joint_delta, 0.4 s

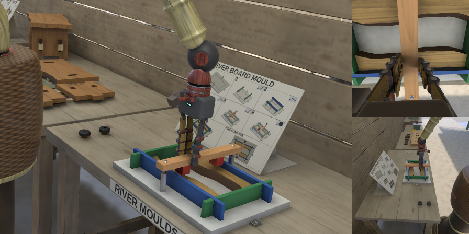R joints 52 35 40 72 0 34 -48, 410 -487 948, -1 1 -100, -6 -100 -1, 31. Torso joints 419. Base. Camera -473 -1311 1464, 67 67 -32, 73 -67 10

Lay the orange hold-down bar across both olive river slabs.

R499503498497501502501488 B500500500
